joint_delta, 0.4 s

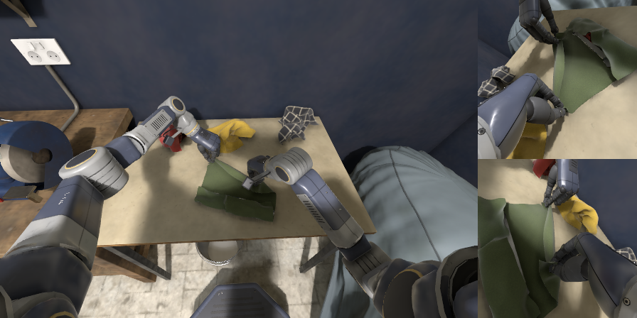R joints 39 30 -66 109 22 -82 13, 468 -82 849, -1 -1 -100, 91 42 -1, 0, tips 17 42 125, 20 57 126, 4 51 128, -13 47 122, -28 49 109. L joints 11 73 -77 26 109 -84 -97, 593 77 826, -1 -2 -100, 29 96 -2, 0, tips 15 -38 125, 17 -51 126, 6 -45 63, -10 -43 56, -22 -41 51. Torso joints 545. Base. Head -3 50. Camera 111 -4 1402, 64 -3 -77, -5 -100 0

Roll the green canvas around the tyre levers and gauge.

R480529535495487471554500t500523489i500487495m501489494r500500500l500500500 Lt503476490i504521491m500500500r500500500l500500500 B500500500
